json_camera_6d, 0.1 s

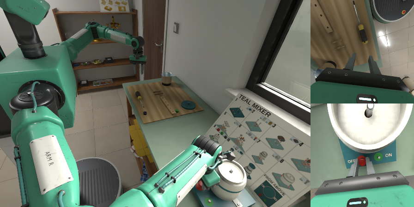R 182 307 597, 13 79 60, 36 53 -77, 22. L -121 -229 1131, -3 82 57, -99 -10 10, 40. Base. Camera 647, 3 -82 -57
{"right": {"position": [0.182, 0.307, 0.597], "rotation": [0.925, -0.314, 0.213, 0.357, 0.528, -0.771], "gripper": 0.022}, "left": {"position": [-0.121, -0.229, 1.131], "rotation": [-0.140, 0.565, -0.813, -0.990, -0.104, 0.098], "gripper": 0.040}, "base": [0.000, 0.000, 0.000]}

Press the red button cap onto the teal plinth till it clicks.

{"right": {"position": [0.182, 0.306, 0.598], "rotation": [0.925, -0.314, 0.213, 0.357, 0.528, -0.771], "gripper": 0.014}, "left": {"position": [-0.121, -0.229, 1.131], "rotation": [-0.140, 0.564, -0.814, -0.990, -0.104, 0.098], "gripper": 0.040}, "base": [0.000, 0.000, 0.000]}
